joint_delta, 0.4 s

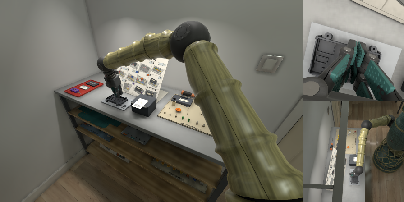R joints 122 0 46 69 -57 -69 91, 906 74 55, 20 -17 -96, -63 -77 0, 3. Torso joints 481. Base. Camera 138 -16 489, 82 -15 -55, -17 -98 0

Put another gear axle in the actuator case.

R497497499495501500498497 B500500500
